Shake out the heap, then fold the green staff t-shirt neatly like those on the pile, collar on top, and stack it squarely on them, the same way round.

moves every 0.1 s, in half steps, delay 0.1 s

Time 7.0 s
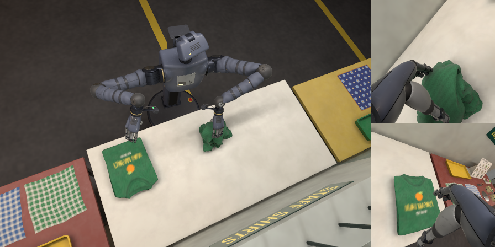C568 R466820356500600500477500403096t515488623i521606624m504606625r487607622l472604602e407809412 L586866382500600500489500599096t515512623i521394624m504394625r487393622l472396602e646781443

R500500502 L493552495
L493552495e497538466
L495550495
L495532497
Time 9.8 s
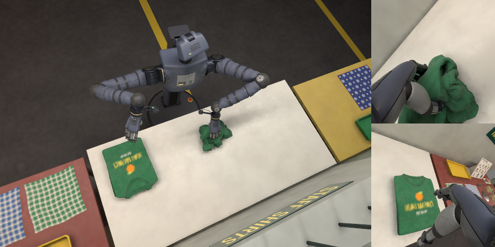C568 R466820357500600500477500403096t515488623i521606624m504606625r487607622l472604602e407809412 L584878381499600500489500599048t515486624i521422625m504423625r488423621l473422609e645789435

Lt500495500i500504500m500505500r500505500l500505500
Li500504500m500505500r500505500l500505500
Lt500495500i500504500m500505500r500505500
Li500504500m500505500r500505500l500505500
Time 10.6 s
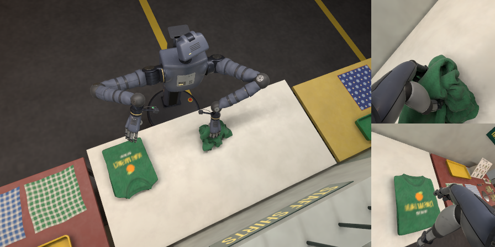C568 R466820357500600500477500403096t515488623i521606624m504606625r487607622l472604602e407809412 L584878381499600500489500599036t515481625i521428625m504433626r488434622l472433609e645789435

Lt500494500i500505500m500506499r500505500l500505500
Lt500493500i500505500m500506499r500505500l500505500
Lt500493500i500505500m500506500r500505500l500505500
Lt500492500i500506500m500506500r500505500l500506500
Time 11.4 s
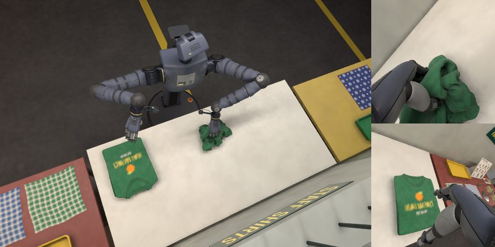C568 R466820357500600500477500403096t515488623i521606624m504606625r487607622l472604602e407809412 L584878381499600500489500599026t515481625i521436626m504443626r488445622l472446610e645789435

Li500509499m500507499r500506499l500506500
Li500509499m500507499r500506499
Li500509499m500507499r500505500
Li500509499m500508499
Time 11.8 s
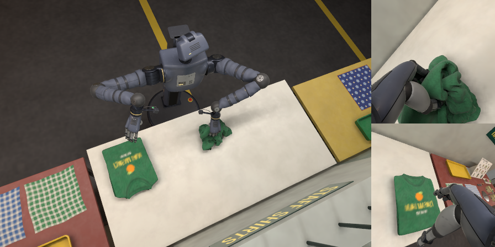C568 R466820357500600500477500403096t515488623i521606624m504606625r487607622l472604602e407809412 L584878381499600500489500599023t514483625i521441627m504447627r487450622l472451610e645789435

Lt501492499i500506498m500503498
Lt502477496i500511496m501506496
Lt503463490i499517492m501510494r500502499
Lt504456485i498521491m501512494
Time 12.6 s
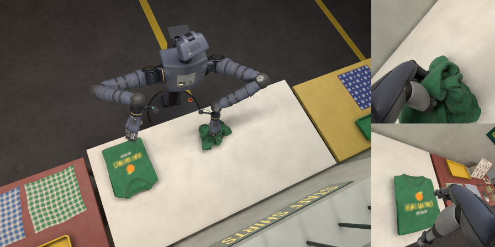C568 R466820357500600500477500403096t515488623i521606624m504606625r487607622l472604602e407809412 L584878381499600500489500599013t514477625i522447626m501450627r487451623l472451610e645789435

Li496523490
Lt505457483i497524489
Lt505457483r502507497
hold
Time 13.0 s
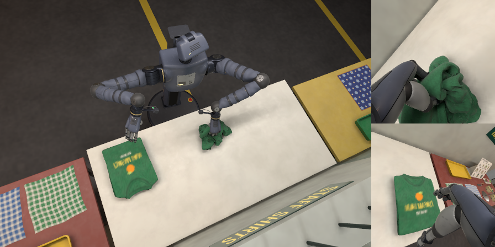C568 R466820357500600500477500403096t515488623i521606624m504606625r487607622l472604602e407809412 L584878381499600499489500599013t515477625i523447626m507449627r487451623l472451610e645789436

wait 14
R500496500 L500496500
R500488500e500488500 L500490500e500490498
R500480500e500478500 L500480500e500480498
R500474500e500472502 L500474500e500474498
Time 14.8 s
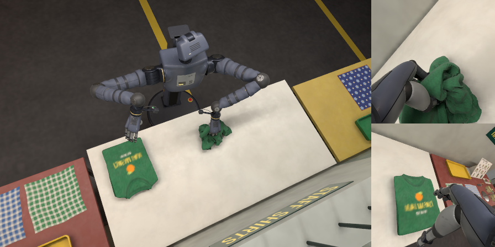C568 R466817356500600500477500403096t515488623i521606624m504606625r487607622l472604602e407806411 L584876381499600500489500599013t515477625i523448626m507450627r487451623l472451610e645787435

R500468502e500468500 L500468502e498468498
R500460502e500460500 L500460500e500460498
R500454500e500454500 L500452500e498454500
R500448500e502454498 L500448500e499450504
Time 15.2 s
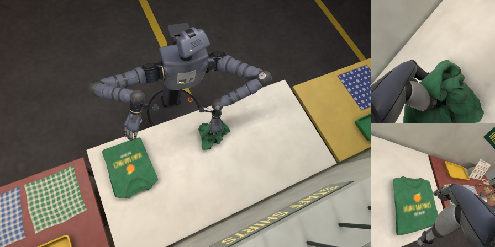C568 R466808356500600500476500403096t515488623i521606624m504606625r487607622l472604602e407797411 L584867381499600500489500599013t515477625i523448626m507450627r487451623l472451610e645778436

R500448502e504456497 L500448500e499452504
R500456500e502458500 L500454500e500456502
R500458500e500458500 L500456502e500458500
R500458500e500458500 L500458502e500458500
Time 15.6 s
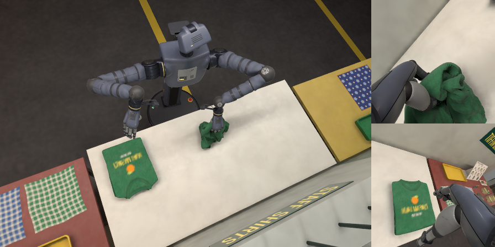C568 R466799356500600500477500403096t515488623i521606624m504606625r487607622l472604602e407788411 L584858381499600500489500599013t515477625i523448626m507450627r487451623l472451610e645768436

R500458500e500458500 L500458500e498458500
R500460500e500462500 L500460500e498460498
R500460502e500460500 L500458500e500458498
R500458502e500458500 L500456500e500456498
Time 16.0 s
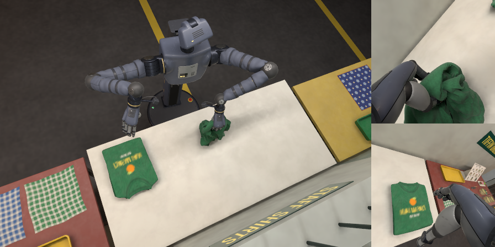C568 R466790356500600500477500403096t515488623i521606624m504606625r487607622l472604602e407779411 L584849381499600500489500599013t515477625i523448626m507450627r487451623l472451610e645759436

R500456500e500456500 L500454500e500456500
R500458500e500456502 L500458500e500458498
R500456500e500456502 L500458500e498458498
R500458500e500460500 L500458502e498458500
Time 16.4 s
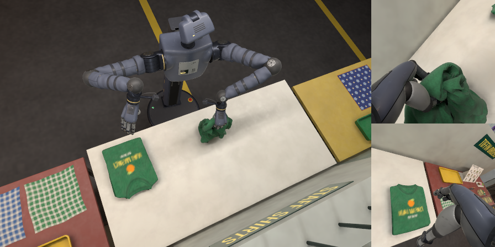C568 R466780356500600500477500403096t515488623i521606624m504606625r487607622l472604602e407769411 L584839381499600500489500599013t515477625i523448626m507450627r487451623l472451610e645749436

R500462502e500462500 L500460502e500460500
R498460502e500460500 L500458500e500458500
R498456500e500458500 L500454500e498456500
R500458500e500458500 L500456500e498458500
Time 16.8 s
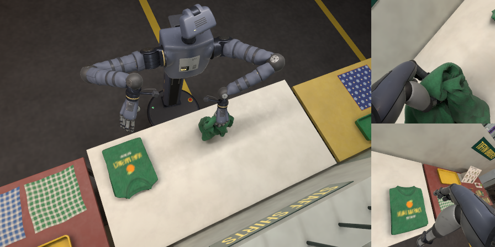C568 R466770356500600500476500403096t515488623i521606624m504606625r487607622l472604602e407760411 L584829381499600500489500599013t515477625i523448626m507450627r487451623l472451610e645740436

R500462500e500460500 L500462500e500462498
R500460500e500460500 L500462500e500460498
R500458500e500458500 L500458500e500458500
R500458502e500458500 L500456502e500458500
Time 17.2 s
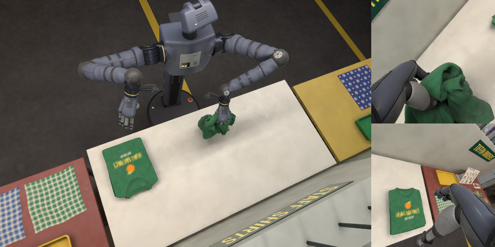C568 R466761356500600500477500403096t515488623i521606624m504606625r487607622l472604602e407751411 L584820380499600500489500599013t515477625i523448626m507450627r487451623l472451610e645731436

R500456502e500456500 L500454502e500456500
R500456502e500456500 L500454500e498454500
R500456500e500458500 L500456500e498456500
R500458500e500458500 L500460500e500460500
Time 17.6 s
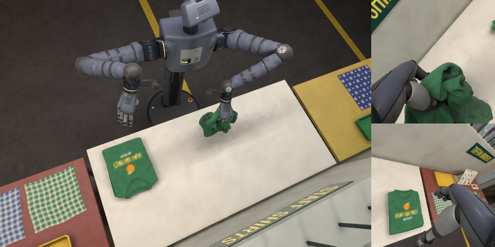C568 R466751357500600500477500403096t515488623i521606624m504606625r487607622l472604602e407741411 L584810381499600500489500599013t515477625i523448626m507450627r487451623l472451610e645721436

R500462500e500460500 L500462500e500462498
R500460500e500460500 L500458500e500458498
R500458500e500458500 L500456502e498456498
R500460502e498458502 L500460502e500458498
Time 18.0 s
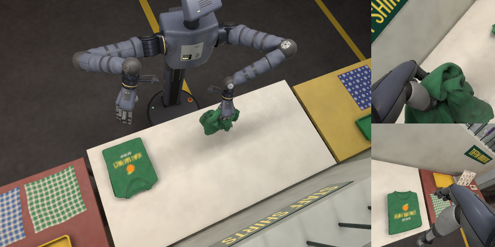C568 R466743356500600500477500403096t515488623i521606624m504606625r487607622l472604602e407732411 L584802380499600500489500599013t515477625i523448626m507450627r487451623l472451610e645712436

R500468502e497460505 L500468502e499464494
R500474500e498470502 L500474500e499472496
R500482500e500482500 L500480500e500484500
R500490500e500490500 L500488500e498490500
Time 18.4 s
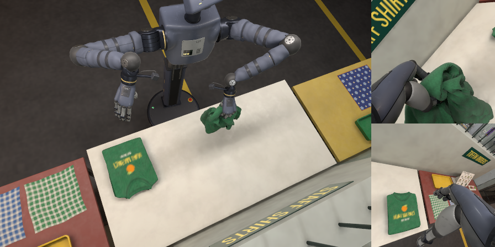C568 R466737357500600500477500403096t515488623i521606624m504606625r487607622l472604602e407725412 L584795381499600500489500599013t515477625i523448626m507450627r487451623l472451610e645706435

Le498494500
L500498500
hold
hold
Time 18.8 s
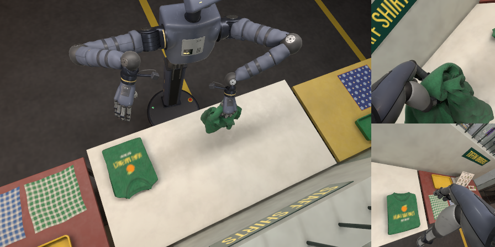C568 R466736356500600500476500403096t515488623i521606624m504606625r487607622l472604602e407725412 L584795381499600500489500599013t515477625i523448626m507450627r487451623l472451610e645706435

hold
hold
hold
hold
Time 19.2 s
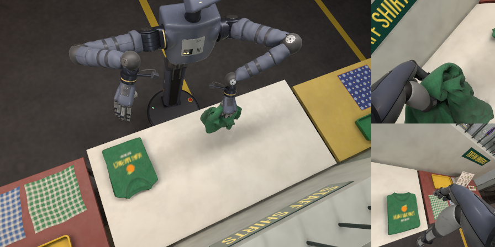C568 R466736356500600500477500403096t515488623i521606624m504606625r487607622l472604602e407725412 L584795381499600500489500599013t515477625i523448626m507450627r487451623l472451610e645706435

hold
hold
hold
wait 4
L518456496496500499500
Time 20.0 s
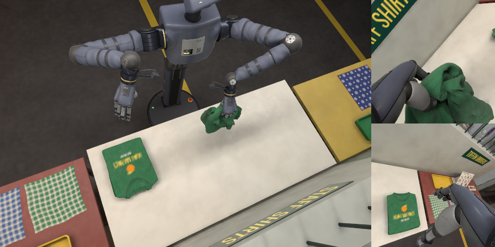C568 R466736356500600500477500403096t515488623i521606624m504606625r487607622l472604602e407725412 L584795381499600500489500599013t515477625i523448626m507450627r487451623l472451610e645706435

L535412491490502497500
L541396490486504498500
L543400492486506498500
L543400490488506500500e525482579
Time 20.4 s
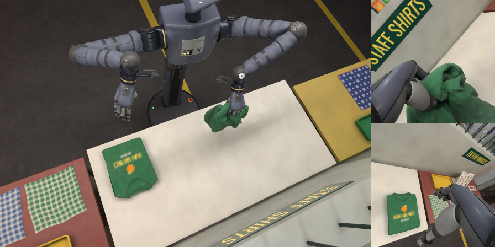C568 R466736357500600500477500403096t515488623i521606624m504606625r487607622l472604602e407725412 L593775378501599490492510599013t515476625i523447626m507449627r487451623l472451610e651697452

L541400488488504500500e520488574
L540400486488504498500e516490568
L540400486488504498500
L541400488486504498500
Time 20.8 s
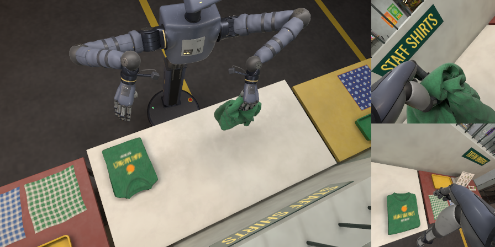C568 R466736356500600500477501403096t515488623i521606624m504606625r487607622l472604602e407725411 L603750374501598479495521598013t516476625i523447626m507449627r487451623l472451610e655695467

L539422490486504498500
L525538494e521534503
L510664497e529568460
L502668498
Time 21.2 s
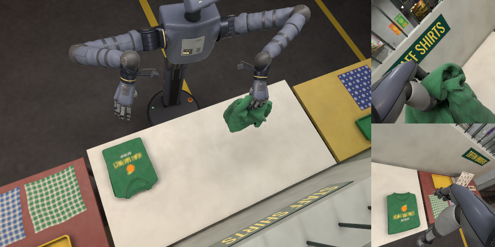C568 R466736357501600500476500403096t515488623i521606624m504606625r487607622l472604602e407725412 L608765373501597476497524597013t516476625i523447626m507449627r487451623l472451610e659702468

L499504496
L498346498e478436544
L491348509
R491496511498500500500 L490516514
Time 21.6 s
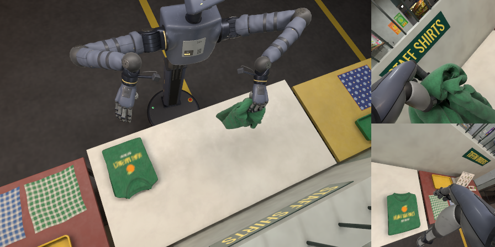C568 R466736357500600500477500403096t515488623i521606624m504606625r487607622l472604602e407725411 L607746373501597474497526596013t516476625i523447626m507449627r487451623l472451610e657696472

L498666502e524564452
L505640493e520558459
L509468491e496484515
L504328497e475430552
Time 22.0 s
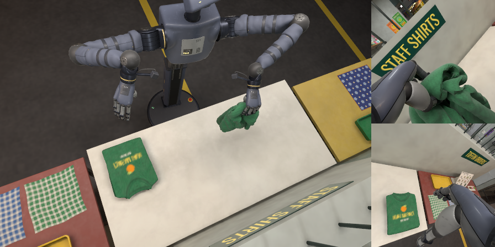C568 R468736355500600500477500403096t515488623i521606624m504606625r487607622l472604602e407725412 L609757371501597475496525597013t516476625i523447626m507449627r487451623l472451610e659702468

L490376512e481452535
L484550516e506518485
L497682505e527570446
L507610493e516542469
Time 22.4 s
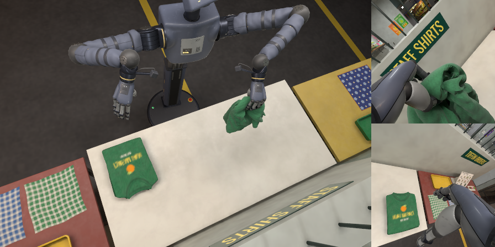C568 R464736358501600499476500403096t515488623i521606624m504606625r487607622l472604602e407725412 L606768374501597476497524597013t516476625i523447626m507449627r487451623l472451610e659703466

L512434488e489468526
L506318497e471426555
L488408514
L484584516
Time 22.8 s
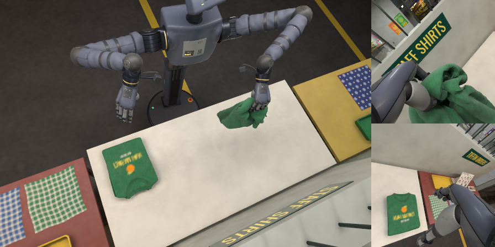C568 R467736356500600500477500403096t515488623i521606624m504606625r487607622l472604602e407725411 L608746372501597474497526597013t516476625i523447626m507449627r487451623l472451610e656695472

L496692503e530580441
L507652491e524572452
L511562490e510528484
L504440499
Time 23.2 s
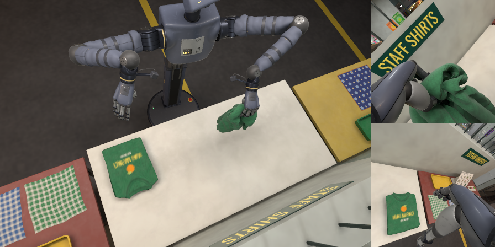C568 R467736355500600500477500403096t515488623i521606624m504606625r487607622l472604602e407725412 L608775372501597475497525597013t516476625i523447626m507449627r487451623l472451610e660706463

L493336509
L488292514498500498500e468422559
L487354510
L496454501
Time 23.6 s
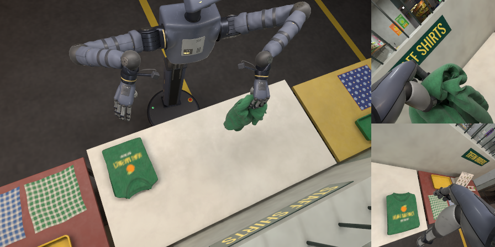C568 R465736358500600500477500403096t515488623i521606624m504606625r487607622l472604602e407725411 L606739374501596474497526596013t516476625i523447626m507449627r487451623l472451610e655692474

L510576488
L514672488e526558456
L506678497e531574447
L497596506e518546469
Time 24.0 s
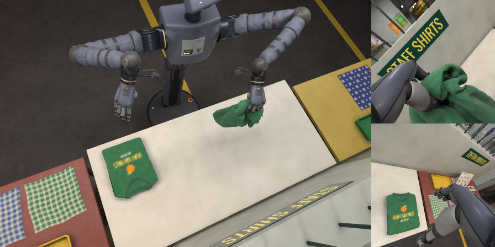C568 R467736356500600500477500403096t515488623i521606624m504606625r487607622l472604602e407725411 L608767372501597475497525597013t516476625i523447626m507449627r487451623l472451610e658702466

L493522509e505514493
Le500502502
hold
hold
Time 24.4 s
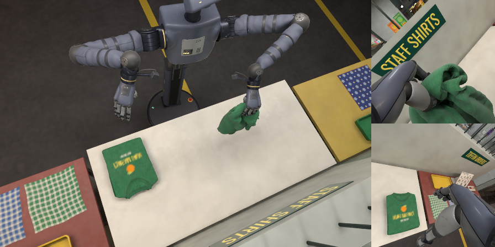C568 R465736357500600500477500403096t515488623i521606624m504606625r487607622l472604602e407725411 L607769373501597474497526597013t516476625i523447626m507449627r487451623l472451610e659704465

hold
L502502498
hold
hold
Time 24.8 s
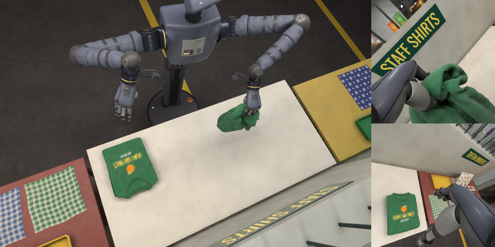C568 R466736356500600500477500403096t515488623i521606624m504606625r487607622l472604602e407725411 L608770373501597475497525597013t516476625i523447626m507449627r487451623l472451610e659704465

hold
hold
hold
hold
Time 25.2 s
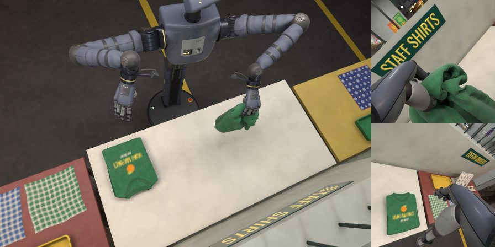C568 R466736356500600500477500403096t515488623i521606624m504606625r487607622l472604602e407725411 L607770373501597475497525597013t516476625i523447626m507449627r487451623l472451610e659704465

hold
hold
hold
hold
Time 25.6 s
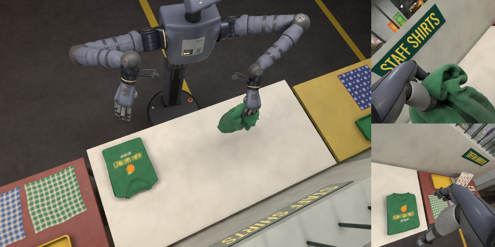C568 R466736356500600500477500403096t515488623i521606624m504606625r487607622l472604602e407725411 L607770373501597475497525597013t516476625i523447626m507449627r487451623l472451610e659704465

hold
hold
hold
L500498502
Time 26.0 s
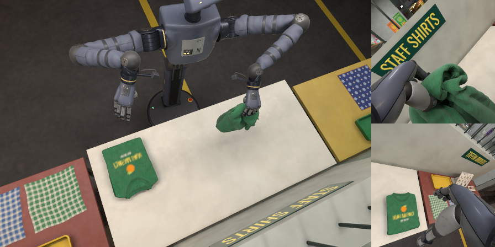C568 R466736356500600500477500403096t515488623i521606624m504606625r487607622l472604602e407725411 L607770373501597475497525597013t516476625i523447626m507449627r487451623l472451610e659704465

hold
hold
hold
hold
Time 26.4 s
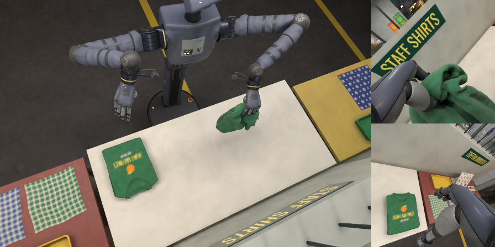C568 R466736356500600500477500403096t515488623i521606624m504606625r487607622l472604602e407725411 L607769373501597475497525597013t516476625i523447626m507449627r487451623l472451610e659704465

hold
hold
hold
hold
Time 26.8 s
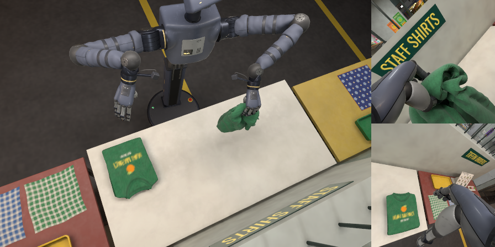C568 R466736356500600500477500403096t515488623i521606624m504606625r487607622l472604602e407725411 L607770373501597475497525597013t516476625i523447626m507449627r487451623l472451610e659704465

hold
hold
hold
R502506498
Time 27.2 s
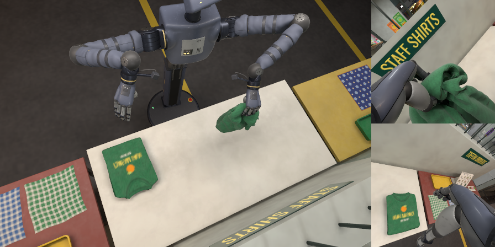C568 R466736356500600500477500403096t515488623i521606624m504606625r487607622l472604602e407725411 L607770373501597475497525597013t516476625i523447626m507449627r487451623l472451610e659704465

R514540484499498492500
R526574470498496486500
R531588465498496484500
R534588467496496482500
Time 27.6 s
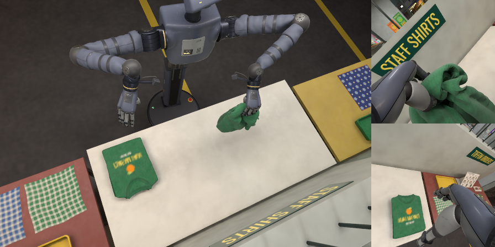C568 R471749351508600499479501402096t515488623i521606624m504606625r487607622l472604602e406729412 L607769373501597475497526597013t516476625i523447626m507449627r487451623l472451610e659704465

R535586473496498482500
R537584479496498482500
R540582484496496482500
R539580487496496482500
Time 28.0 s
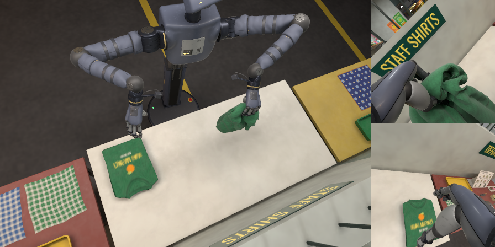C568 R480768345521598497482501402096t515488623i521606624m504606625r487607622l472604602e405733413 L607769373501597475497525597013t516476625i523447626m507449627r487451623l472451610e659704465

R539578490497498482500
R540576494497498480500e503508495
R540574498495496480500e505508491
R541570502496496482500e507510489
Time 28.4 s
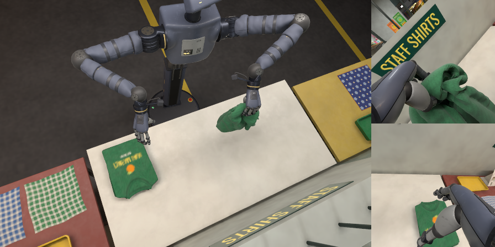C568 R490787344535593495484501401096t515488623i521606624m504606625r487607622l472604602e406736411 L607770373501597475497525597013t516476625i523447626m507449627r487451623l472451610e659703465

R540570509496498482500
R540566513495498480500
R541564517497498478500
R539560519497498476500
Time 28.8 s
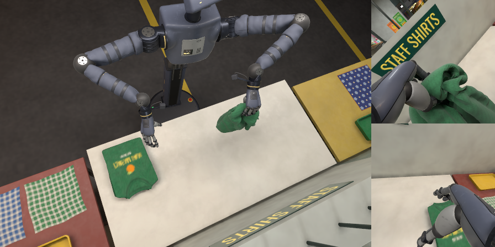C568 R500801346549587493486500401096t515488623i521606624m504606625r487607622l472604602e408739408 L607770373501597475497525597013t516476625i523447626m507449627r487451623l472451610e659703465

R531546518497498480500
R522530515498500486500
R518524514498500488500
R518524514499498490500e504520497
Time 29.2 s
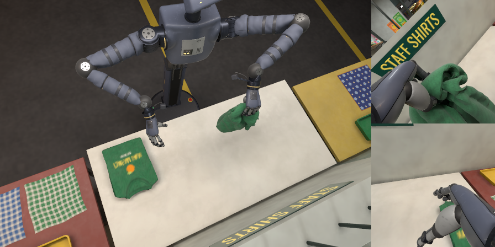C568 R505808350558581492487500401096t515488623i521606624m504606625r487607622l472604602e409743406 L607769373501597475497525597013t516476625i523447626m507449627r487451623l472451610e659703465

R520522511499498490500e501540506
R518518512499500492500e498554514
R511514509499500494500e497556521
R509512509499500494500e497556525
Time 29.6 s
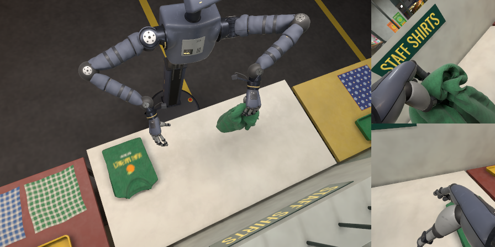C568 R509811351562578492488500401096t515488623i521606624m504606625r487607622l472604602e409754408 L607770373501597475497525597013t516476625i523447626m507449627r487451623l472451610e659703465

R509512509499500494500e500558528
R507512509499500496500e502558530
R507512507499500496500e504554530
R509512507499500494500e506552529
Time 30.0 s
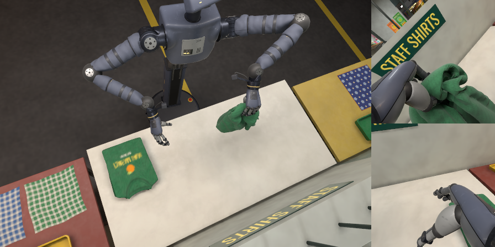C568 R511814353566575492488500401096t515488623i521606624m504606625r487607622l472604602e410766415 L607769373501597475497525597013t516476625i523447626m507449627r487451623l472451610e659703465

R509512507499500494500e508550529
R509512507499500494500e510548529
R511512509499500494500e513552533
R525524521499500490500e531592564
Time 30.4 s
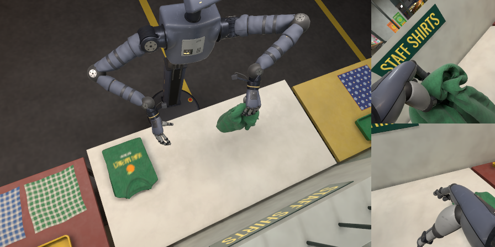C568 R513817354569572492488500401096t515488623i521606624m504606625r487607622l472604602e412777421 L607770373501597475497525597013t516476625i523447626m507449627r487451623l472451610e659703465

R537538533498498484500e556626599
R542546541497498478500e573624619
R547550548497500476500e584604624
R554552555497500476500e585578617
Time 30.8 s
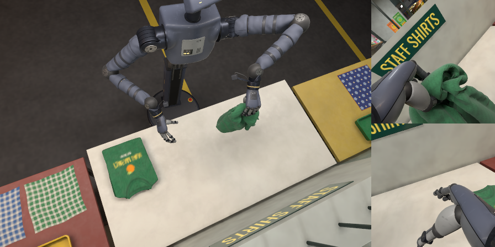C568 R523826363579561492490500401096t515488623i521606624m504606625r487607622l472604602e427802445 L607769373501597475497525597013t516476625i523447626m507449627r487451623l472451610e659703465

R557552561496500474500e580554608
R560550564496500474500e574536599
R560548568496498474500e567524588
R561544574496498474500e554512571
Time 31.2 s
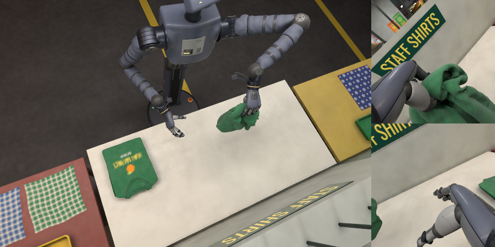C568 R537836377589544491490499400096t515488623i521606624m504606625r487607622l472604602e444811466 L607770373501597475497525597013t516476625i523447626m507449627r487451623l472451610e659703465

R561542578496498474500e537504551
R549534564497498480500
R523518531499500490500
hold
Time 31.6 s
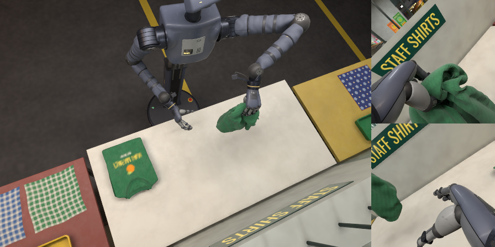C568 R547843389595531490491498400096t515488623i521606624m504606625r487607622l472604602e450812474 L607769373501597474497526597013t516476625i523447626m507449627r487451623l472451610e659703465

hold
hold
hold
hold
